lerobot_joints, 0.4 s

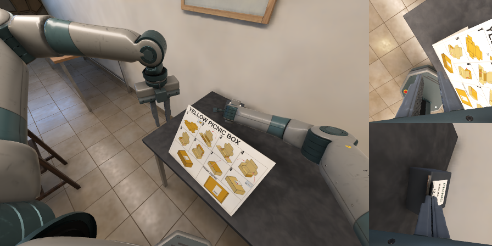R joints 72 14 -97 68 19 -61 1, 882 -97 99, 80 -13 -59, 58 -10 81, 0. L joints 111 45 -102 125 103 -84 116, 485 202 313, 0 0 -100, 62 -78 0, 30. Torso joints 760. Base. Head 15 46. Camera 134 22 706, 67 18 -72, 26 -97 0
{"right_j1.pos": 71.7, "right_j2.pos": 14.3, "right_j3.pos": -96.9, "right_j4.pos": 68.2, "right_j5.pos": 19.2, "right_j6.pos": -61.2, "right_j7.pos": 0.7, "right_grip.pos": 0, "left_j1.pos": 110.6, "left_j2.pos": 45.4, "left_j3.pos": -102.4, "left_j4.pos": 125.0, "left_j5.pos": 103.1, "left_j6.pos": -83.8, "left_j7.pos": 115.9, "left_grip.pos": 23, "t1.pos": 760.0, "forward.pos": 0.0, "left.pos": 0.0, "turn_left.pos": 0.0, "pan.pos": 15.0, "tilt.pos": 46.0}

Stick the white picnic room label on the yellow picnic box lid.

{"right_j1.pos": 80.8, "right_j2.pos": 12.6, "right_j3.pos": -92.8, "right_j4.pos": 60.4, "right_j5.pos": 46.0, "right_j6.pos": -62.5, "right_j7.pos": -19.9, "right_grip.pos": 0, "left_j1.pos": 110.7, "left_j2.pos": 45.4, "left_j3.pos": -102.4, "left_j4.pos": 125.1, "left_j5.pos": 103.1, "left_j6.pos": -83.8, "left_j7.pos": 116.0, "left_grip.pos": 23, "t1.pos": 759.9, "forward.pos": 0.1, "left.pos": 0.1, "turn_left.pos": 0.0, "pan.pos": 14.9, "tilt.pos": 46.0}
